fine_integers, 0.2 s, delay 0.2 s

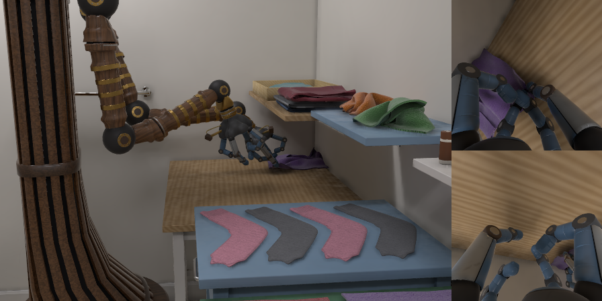R 607 -126 857, 37 -3 -93, 60 77 22, 33, tips 0 -25 177, 34 0 132, 0 28 179, -34 0 133. L 794 83 783, 58 -13 -81, -28 -96 -5, 3, tips 0 13 183, 35 0 132, 0 -9 178, 20 0 144. Camera 46 -1943 1282, 25 95 -20, 97 -26 -1
60672,-12571,85724,9379,26028,1439,3277,0,-2467,17720,3404,15,13217,7,2770,17934,-3406,-22,13267,79429,8267,78303,29151,-4324,9587,260,0,1273,18270,3478,-39,13192,20,-947,17779,1968,27,14363

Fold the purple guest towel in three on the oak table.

60631,-12561,85748,9373,26023,1431,3269,0,-2459,17719,3441,18,13221,7,2780,17931,-3441,-23,13277,78219,8298,78268,29367,-4761,8912,0,0,807,18050,3403,-41,13243,20,-566,17586,2062,26,14255
